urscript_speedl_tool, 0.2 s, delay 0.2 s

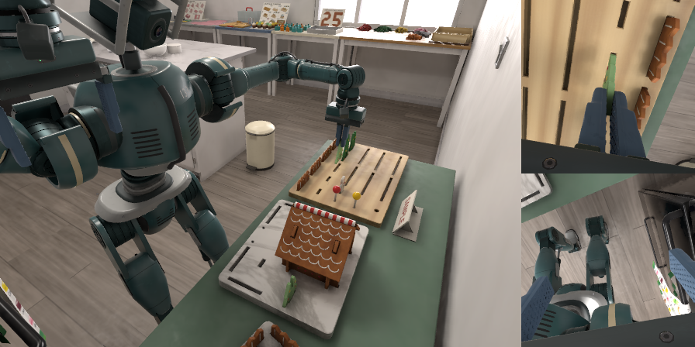R -259 180 363, 0 100 0, -64 0 -77, 110. L 255 453 860, 0 100 -1, -85 0 53, 6. Base. Camera 573, -1 55 83, 100 1 0

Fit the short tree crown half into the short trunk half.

speedl(in_tool([0.000, 0.000, 0.000, 0.00, 0.00, 0.00]), a=5) # right
rq_move(0) # right
speedl(in_tool([0.198, -0.025, -0.104, 0.01, -0.01, -0.50]), a=5) # left
rq_move(255) # left
set_base([0.000, 0.000, 0.00])
